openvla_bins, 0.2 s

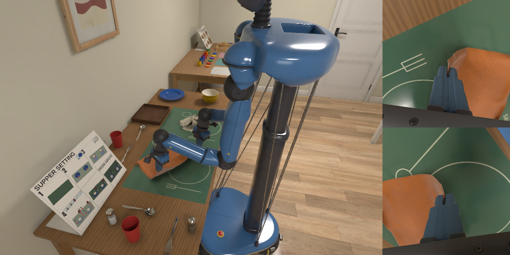R 46 103 1344, -13 77 63, 67 53 -52, 2. L -169 214 1181, -13 77 63, -67 -54 52, 2. Base. Camera 1719, -1 -83 -56

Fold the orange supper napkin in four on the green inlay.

118 120 133 127 129 127 0 119 120 133 127 130 125 0 128 128 128
